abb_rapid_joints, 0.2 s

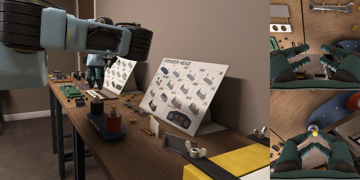R joints 83 0 -82 100 -95 100 40, 324 93 159, 0 -1 -100, -51 -86 1, 10, tips 18 -13 130, 19 13 130, -19 6 128, -19 -7 128. L joints 106 66 -96 116 -81 94 -39, 423 262 205, 0 -1 -100, 2 -100 1, 24, tips 19 20 109, 19 -20 109, -19 -19 109, -19 20 109. Torso joints 735. Base. Camera 62 -745 334, 46 86 -21, 88 -47 3
T_ROB_R: MoveAbsJ [83.5,-0.2,-82.2,100.2,-95.4,99.5,40.5], vmax, fine, tool0;
T_ROB_R: g_MoveTo 9.7;
T_ROB_R: Set_thumb [18.3,-12.6,130.3];
T_ROB_R: Set_index [18.6,13.3,130.5];
T_ROB_R: Set_middle [-18.6,6.1,127.8];
T_ROB_R: Set_ring [-18.6,-6.5,128.3];
T_ROB_L: MoveAbsJ [105.8,65.9,-96.3,115.8,-80.5,94.3,-39.2], vmax, fine, tool0;
T_ROB_L: g_MoveTo 23.7;
T_ROB_L: Set_thumb [18.6,19.9,109.2];
T_ROB_L: Set_index [18.6,-20.0,109.4];
T_ROB_L: Set_middle [-18.6,-19.5,109.1];
T_ROB_L: Set_ring [-18.6,19.5,109.3];
Set_torso [735.3];
Set_base [0.0,0.0,0.0];

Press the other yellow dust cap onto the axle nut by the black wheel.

T_ROB_R: MoveAbsJ [83.7,-3.2,-82.0,99.0,-95.0,99.4,41.1], vmax, fine, tool0;
T_ROB_R: g_MoveTo 0.0;
T_ROB_R: Set_thumb [18.3,-4.9,127.2];
T_ROB_R: Set_index [18.6,0.3,125.3];
T_ROB_R: Set_middle [-18.6,1.1,125.6];
T_ROB_R: Set_ring [-18.6,-1.6,126.0];
T_ROB_L: MoveAbsJ [105.8,65.8,-96.2,115.7,-80.5,94.3,-39.1], vmax, fine, tool0;
T_ROB_L: g_MoveTo 23.9;
T_ROB_L: Set_thumb [18.6,20.1,109.2];
T_ROB_L: Set_index [18.6,-20.2,109.3];
T_ROB_L: Set_middle [-18.6,-19.4,109.2];
T_ROB_L: Set_ring [-18.6,19.5,109.4];
